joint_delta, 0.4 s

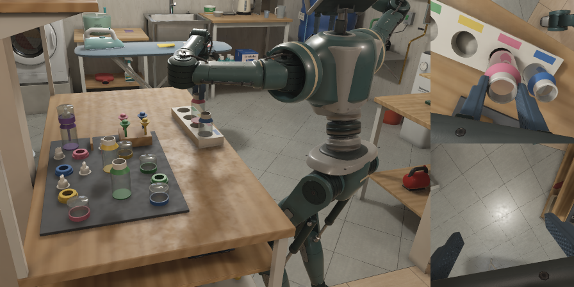R joints -2 113 26 99 -62 108 -161, 346 -436 350, 0 0 -100, 0 100 0, 110. L joints 91 56 -83 111 -87 97 -46, 428 243 165, 1 0 -100, -98 19 -1, 37. Torso joints 413. Base. Camera -602 1170 639, 64 -63 -44, -69 -72 3

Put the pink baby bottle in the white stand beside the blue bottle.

L485498494497485486498492 B500500500
